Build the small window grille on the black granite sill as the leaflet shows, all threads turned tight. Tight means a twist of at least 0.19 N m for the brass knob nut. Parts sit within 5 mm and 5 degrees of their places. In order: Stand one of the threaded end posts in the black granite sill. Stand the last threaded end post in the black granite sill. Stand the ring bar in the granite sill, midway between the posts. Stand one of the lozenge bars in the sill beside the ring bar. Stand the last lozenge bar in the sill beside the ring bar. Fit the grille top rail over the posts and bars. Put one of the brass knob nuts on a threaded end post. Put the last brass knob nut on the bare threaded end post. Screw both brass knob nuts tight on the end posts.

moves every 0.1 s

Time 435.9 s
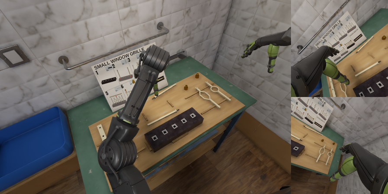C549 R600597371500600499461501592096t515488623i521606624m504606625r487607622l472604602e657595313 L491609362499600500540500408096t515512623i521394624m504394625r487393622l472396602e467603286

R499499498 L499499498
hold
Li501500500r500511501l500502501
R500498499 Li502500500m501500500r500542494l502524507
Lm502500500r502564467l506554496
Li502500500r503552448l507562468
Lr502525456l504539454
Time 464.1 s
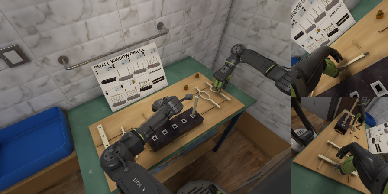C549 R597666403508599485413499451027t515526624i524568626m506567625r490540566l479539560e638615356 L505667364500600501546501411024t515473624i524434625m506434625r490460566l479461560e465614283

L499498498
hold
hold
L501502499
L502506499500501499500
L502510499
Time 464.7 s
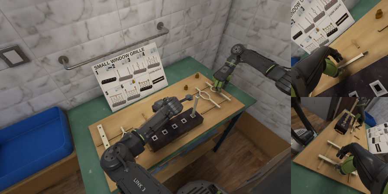C549 R597666403508599485413499451027t515526624i524568626m506567625r490540566l479539560e638615356 L505669364501600501545500411024t515473624i524434625m506434625r490460566l479461560e465615283

L502513499499501500500
L502513499
L501511499
L500508499
L500505499
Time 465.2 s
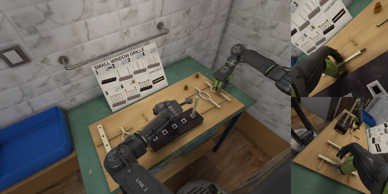C549 R597666403508599485413499451027t515526624i524568626m506567625r490540566l479539560e638615356 L506675364500600500544500410024t515473624i524434625m506434625r490460566l479461560e467618283

Le500498501
L500500498
Lm501499500
Lt501495500i500504500m501505500
hold
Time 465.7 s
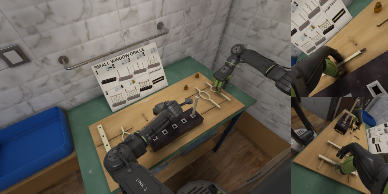C549 R597666403508599485413499451027t515526624i524568626m506567625r490540566l479539560e638615356 L506675364500600500544500410021t515471624i524435625m507436625r490460566l479461560e467617283

Li500505500m500505500
Lt500496500i500505500m500505500
Lt500496500i500505500m500505500
Lt500496500i500505500m500506500
Lt500496500i500505500m499506500
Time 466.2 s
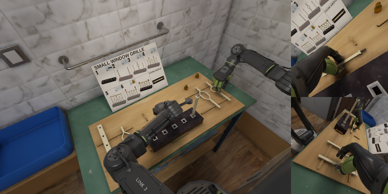C549 R597666403508599485413499451027t515526624i524568626m506567625r490540566l479539560e638615356 L506675365500600500544500410009t515465624i524442626m507441626r490460566l479461560e467617283

Lt500498500i499500500m499506500
L500501498500500499500t500501500m500507499
Lt500495498i499503499m500503498
Lt501488496i499507498m500505497r500500498l500500498
Lt502481494i499510497m499507496r500500497l501500497
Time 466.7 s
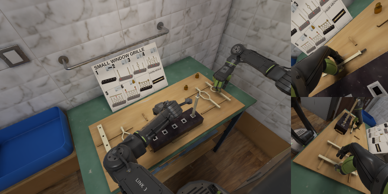C549 R597666403508599485413499451027t515526624i524568626m506567625r490540566l479539560e638615356 L506675365501600500544500410006t515465624i523444625m507443626r490460565l478461559e467617283

Lt502481494m499508496
Lr500500497l501499497
L500500498r500500497
Ll500500498
Lt502483494r500500497l500500498
hold
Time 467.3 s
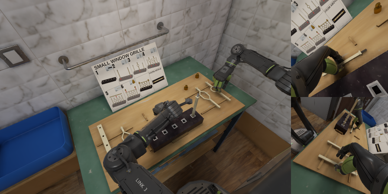C549 R597666403508599485413499451027t515526624i524568626m506567625r490540566l479539560e638615356 L506675364501600500544500410005t515464624i524444625m506444625r490460560l479460554e467617283

Lr500499497l500499498
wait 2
L499499498r500499498l500499498
L499497498
L500493499
L500489499i498509496r499498499
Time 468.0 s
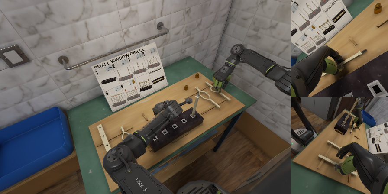C549 R597666403508599485413499451027t515526624i524568626m506567625r490540566l479539560e638615356 L506675364501600500544500410005t515464624i524444626m506444625r490459556l478458551e467617283

L500486499
L500485499
R500498498 L500486499
L499490499
L499494499
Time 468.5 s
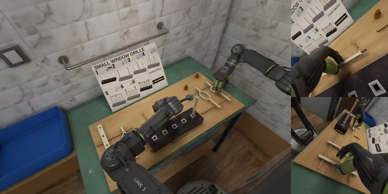C549 R597666403508599485413499451027t515526624i524568626m506567625r490540566l479539560e638615356 L506668364501600500544500410005t515464624i524444625m506444625r489457556l478458551e466615284

hold
hold
hold
L499496498
L498493497501500498500
L496488495503501495500
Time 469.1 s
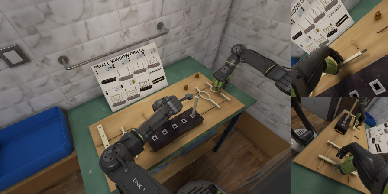C549 R597666403508599485413499451027t515526624i524568626m506567625r490540566l479539560e638615356 L506666364503600501544500410005t515464624i524444625m506444625r489457556l478458551e465614283

L494484493504501492500
L491482491505501488500e481496479
L489480490507502485500e478496472
L487479489508502483500e478499467
L488480487508502483500e480500466
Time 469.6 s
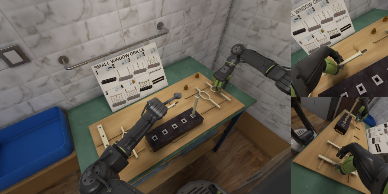C549 R597666403508599485413499451027t515526624i524568626m506567625r490540566l479539560e638615356 L501656360528595513541500409005t515464624i524444625m506444625r489457556l478458551e454613270

L489481486508501483500e482500465
L491481485508501482500e485499466
L491481484508501482500
L491481484507500482500
L492481483507500482500
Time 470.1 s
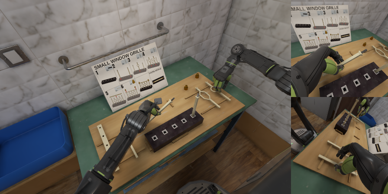C549 R597666402508599485413499451027t515526624i524568626m506567625r490540566l479539560e638615356 L498647353555580524540500408005t515464624i524444625m506444625r489457556l478458551e446612250

L493482483507500483500
L493483483507501483500i497510497m499507497
L493482483508501482500
L493482483508500482500
L493484483507500482500
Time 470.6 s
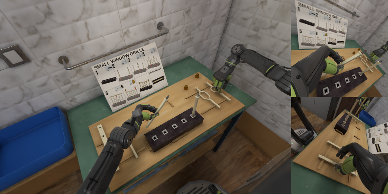C549 R597666402508599485413499451027t515526624i524568626m506567625r490540566l479539560e638615356 L494636344579551534540500408005t515464624i523444626m506443626r489457556l478458551e443610233

L494489482507499482500
L494493481508498482500
L496498480508497483500
L496503479508497483500e519533471
L497507479507496484500
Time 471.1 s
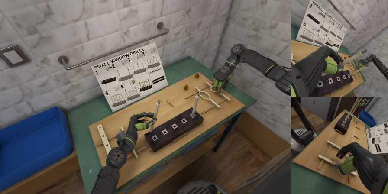C549 R597666402508599485413499451027t515526624i524568626m506567625r490540566l479539560e637615356 L491634334588519544544500410005t515464624i523444626m506443626r489457556l478458551e448619218

L497510480507496485500
L498510484506497488500
L498509488504497492500
L498506493502498496500
L500504497501500498500
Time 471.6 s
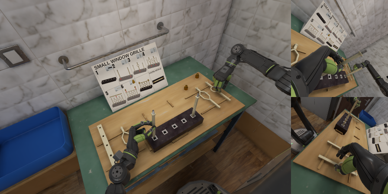C549 R597666402508599485413499451027t515526624i524568626m506567625r490540566l479539560e637615356 L490638328587502549549499413005t514464624i523444626m506443626r489457556l478458551e461634208

hold
hold
hold
L500500498500499500500
L500502498500498499500
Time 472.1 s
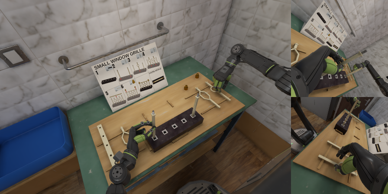C549 R596666402508599485413499451027t515526624i524568626m506567625r490540566l479539560e637615356 L490639328587501550550498413005t514464624i523444626m506443626r489457556l478458551e462635208

L500504498501498498500
L499506498501497498500
L499507498
L500507499500498499500
L500505499
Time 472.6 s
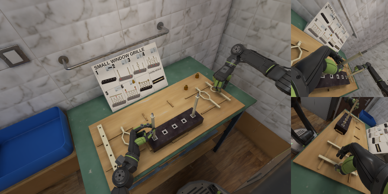C549 R597666402508599485413499451027t515526624i524568626m506567625r490540566l479539560e637615356 L490643328585499553553498415005t514464624i523444626m506443626r489457556l478458551e466639207

L500503499t504483493i498511495m500507497
hold
hold
hold
L501500499
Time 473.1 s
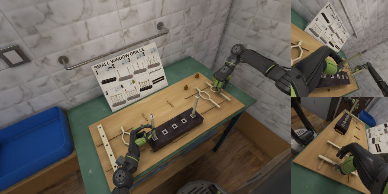C549 R597666402508599485413499451027t515526624i524568626m506567625r490540566l479539560e637615356 L490644328585498553553498415005t515464624i523444625m506444626r489457556l478458551e467640207

L501503499
L501507498500500501500
L501509498
L501511499
L500512500
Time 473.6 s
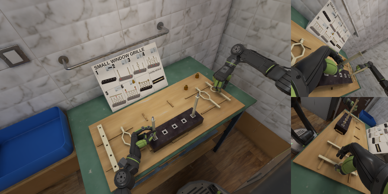C549 R597666402508599485413499451027t515526624i524568626m506567625r490540566l479539560e637615356 L490649327585499553553498415005t515464624i523444625m506444626r489457556l478458551e470642207

L500510499
L500506499
hold
hold
L500500498t502487496i499508497m500505498
L499500498t501496499i500503499m500502499
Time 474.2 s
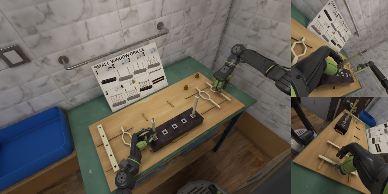C549 R597666402508599485413499451027t515526624i524568626m506567625r490540566l479539560e637615356 L490652327585499553553498415005t515464624i523444625m506443626r489457556l478458551e472644207

Lt500501500i500499500m500499500
Lt500503500i499497500m500497500
Lt500505500i500495500m500495500
Lt500510500i500489500m500489500r500502504l500501504
Lt500507500i501491500m500492500r500501504l500501503
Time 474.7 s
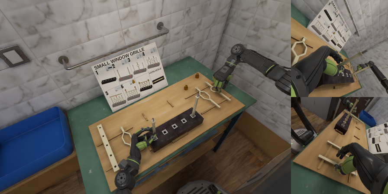C549 R597666402508599485413499451027t515526624i524568626m506567625r490540566l479539560e637615356 L490652327585499553553498415017t515470624i523438625m506438626r490457556l478459551e472644207

Lt500504500r500502507l501502506
Lr500500504l500500503
Lr500500504l500499503
Lr500500502l500500502
Lr500500502
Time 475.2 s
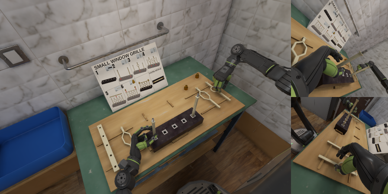C549 R597666402508599485413499451027t515526624i524568626m506567625r490540566l479539560e637615356 L490652327585499553553498415027t515474624i523432625m506433626r490459564l478459557e472644207

hold
Lr500500501l501500501
Lr500501501l501500501
hold
R500499499 L499499499r500501501l500501501
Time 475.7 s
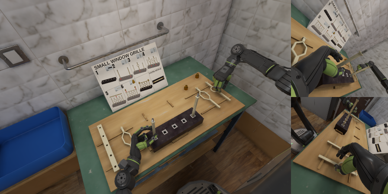C549 R597666402508599485413499451027t515526624i524568626m506567625r490540566l479539560e637615356 L490652327585499553553498415027t515474624i523432625m506433626r490460566l479460559e472644207

R501502499500500499500 L497499497
R501505499 L493499495
R501509499500500499500 L489499492500500501500l501500500
R501512499 L485498490501502503500e500499497
R501512499 L483499491502506507500e497499503
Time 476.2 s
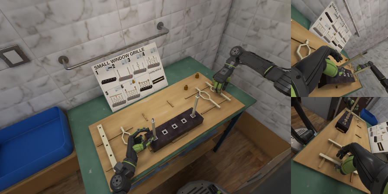C549 R597670403509598485413501451027t515526624i524568626m506567625r490540566l479539560e636616356 L485652324585501552552499415027t515474624i523432625m506433626r490460566l479461560e472643206

R500510499t500504500i500494500m500495500 L484500494503509510500e491497510
R500508499 L486500497505513515500e485494517
R500505499t500504500i500494500m500495500 L489501499505516518500
Rt500504500i500494500m500495500 L490501501505517520500
Ri500494500m500495500 L491501501506517520500
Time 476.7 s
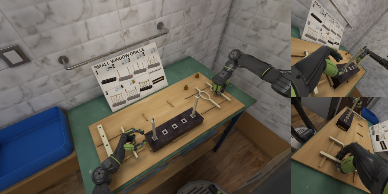C549 R597675403509598485413501451016t515530624i524561626m506562626r490540566l479539560e634617356 L478653323592523530526517405027t515474624i523432625m506433626r490460566l479461560e464640215

Rt500503500i500494500m500495500 L491500501506517520500
Rt500504500i500494500m500494500 L492500500506517520500
Rt500504500i500493500m500495500 L492500500506517520500
Rt500499500i499498499m500494499 L493501501506517520500
Rt500508498i498495498m500497498r500500499l500500499 L493501501506517520500
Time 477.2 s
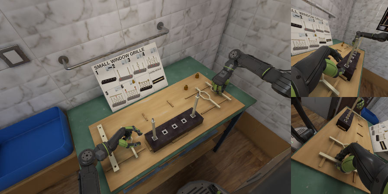C549 R597674402509598485413501451007t515532625i525554627m506555626r490540566l479539560e635617356 L473656322583555505485530406027t515474624i523432625m506433626r490460566l479461560e457635230

Rt502517494i498493496m499494496r500500497l500500497 L493501500506517520500
R501498499t503525491i498490496m499492495 L494501500505517520500
R501496499t503523491r500500497 L494501500505517520500
R500492499i497489496m500490495r500500497l501501498 L493501499506517520500
R500489499i497488495l501501498 L494501499506517520500
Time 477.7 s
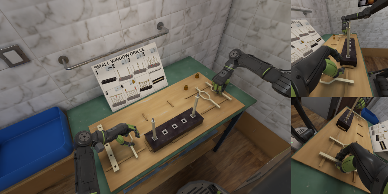C549 R597674403509598485413501451005t515535624i524554626m506555625r490540563l479540557e635617356 L469658322559580489449527418027t515474624i523432625m506433626r490460566l479461560e453629241

R500486498t502521492r500500497l501501498 L495502499506517520500
R500484498m498489494r500500497l500500498 L495502498506517520500
R500486499 L494504498506516519500
R500490499r500501497l500500498 L495506498505515517500
L496509498504512514500
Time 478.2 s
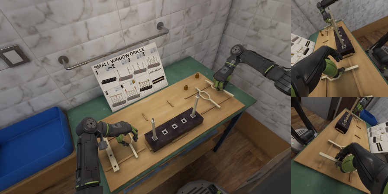C549 R597667403509598485413501451005t515535624i525553626m505555626r490540559l479540553e637615356 L463661322518597486417507444027t515474624i523432625m506433626r490460566l479461560e451624246

R500497499 L497511499503508510500e499497502
Rr500501499l500501498 L499510499
L500508498500501501500
L500505498
Rr499501499 L500501499
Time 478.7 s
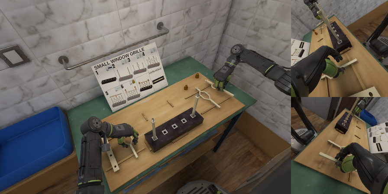C549 R597667403509598485413501451005t515535624i525553626m505555626r490542557l478542551e637615356 L462666322508599487413501451027t515474624i523432625m506433626r490460566l479461560e451624247

hold
hold
R499496497
R498493495502500501500
R497490492505499503500
R494488488507499506500
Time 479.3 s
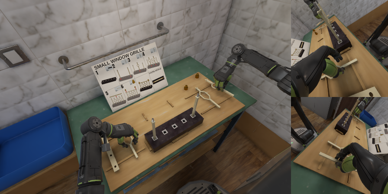C549 R596665401508599488413501450005t515535624i525553626m505555626r489542556l478542551e641616355 L462666322508599487413501451027t515474624i523432625m506433626r490460566l479461560e451624247

R491487483510499508500
R488487479512499510500e534501482
R486487477513499511500
R486487476514499512500
R486488475514498512500
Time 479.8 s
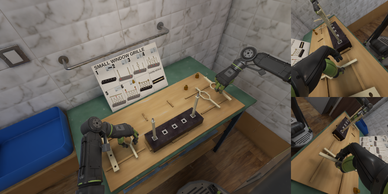C549 R589659392489599511415497448005t515535624i525553626m505555626r489542556l478542551e659616344 L462666322508599487413501451027t515474624i523432625m506433626r490460566l479461560e451624247

R486489476514498512500
R485489476514499512500
R485489476514499512500
R486489476515498512500
R486489476515498512500
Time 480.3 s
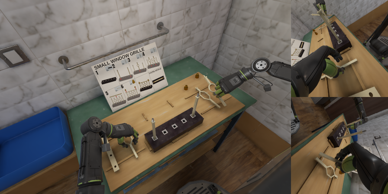C549 R580653380468588536418493444005t515535624i525553626m505555626r489542556l478542551e673610333 L462666322508599487413501451027t515474624i523432625m506433626r490460566l479461560e451624247

R486489477514499512500t504521492m500488494r500501500
R485490477514499512500e513482489
R485490477514498512500
R486490478514498512500
R486490478515499512500
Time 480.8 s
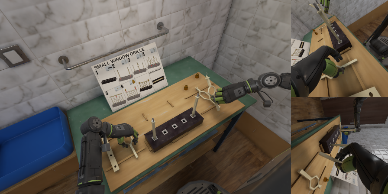C549 R571647368449566555422490439005t516535624i525554626m506555626r490543556l478542551e680602327 L462666322508599487413501451027t515474624i523432625m506433626r490460566l479461560e451624247

R485490478515499512500
R485490477514499512500
R485491477514498511500
R484491478514498511500
R483491478513497511500e495535482
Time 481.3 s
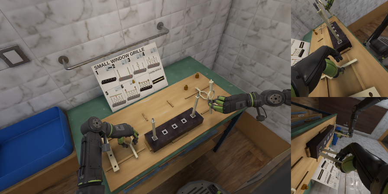C549 R562642357436537567425491434005t516535624i525554626m506555626r490543556l478542551e681611319 L462666322508599487413501451027t515474624i523432625m506433626r490460566l479461560e451624247

R480492476510495509500e491533487
R477493476507493506500e487531494
R473494477505492504500e481534498
R470495478502492502500e474538499
R467498481e465547493
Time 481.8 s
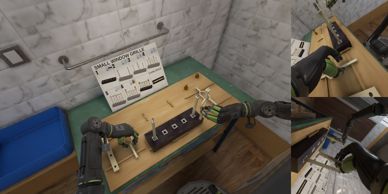C549 R550638346426521564434492426005t516535624i525554626m506554625r490543556l478542551e673630315 L462666322508599487413501451027t515474624i523432625m506433626r490460566l479461560e451624247

R465501485500501500500
R463504491500507500500
R462506496500512500500
R463507499500515499500
R466508499500515499500
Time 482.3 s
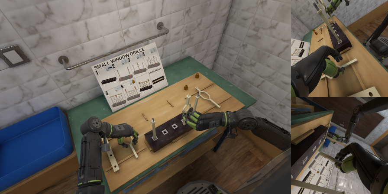C549 R528641341435521573425492435005t516535624i525554626m506554625r490543556l478542551e641659297 L462666321508599487413501451027t515474624i523432625m506433626r490460566l479461560e451624247

R473509500500513500500e453516463
R482508499500509500500e472507479
R491505500e489502493
R498503500500502501500e499500501
R501501500e502500503 L502499500
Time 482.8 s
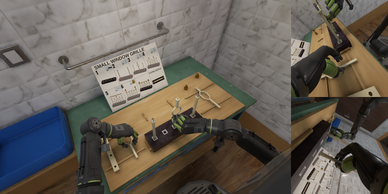C549 R519645341446522581416491447005t516535624i525554626m506554625r490543556l478542551e627663286 L462666321508599487413501451027t515474624i523432625m506433626r490460566l479461560e451624247

R502501499501500500500e501500501
R501499499
hold
R501498500
hold
R502498501
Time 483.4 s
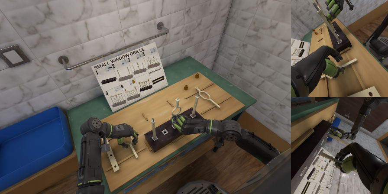C549 R519646341446521582416492447005t516535624i525554626m506554625r490543556l478542551e628663287 L462666321508599487413501451027t515474624i523432625m506433626r490460566l479461560e451624247

R503498501t501521492i496488495m499490494
R503498501
hold
hold
hold
R501500500500500499500
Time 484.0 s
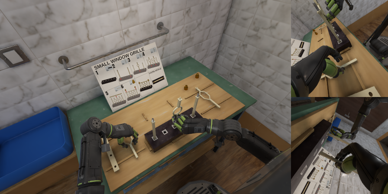C549 R520645342446521582416492447005t515535624i523554626m505554625r490543556l478542551e628663287 L462666321508599487413501451027t515474624i523432625m506433626r490460566l479461560e451624247

R501501500501500499500e503499506
R501503500502500498500e505499509
R501505499502499497500e504499508
R501505500502499498500e502500505
R501505500502500498500e502500503
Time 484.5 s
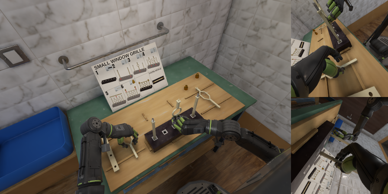C549 R520648342446521582416497446005t515535624i523554626m505554625r490543556l478542551e630663290 L462666321508599487413501451027t515474624i523432625m506433626r490460566l479461560e451624247

R501505499e501499501
R501504499e501499500
R501504500e501500500
hold
hold
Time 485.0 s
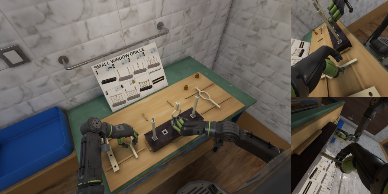C549 R519651342447521582416498446005t515535624i523554626m505554625r490543556l478542551e631663290 L462666321508599487413501451027t515474624i523432625m506433626r490460566l479461560e451624247

R501499499t500521492
hold
hold
hold
hold
R502500499501500500500
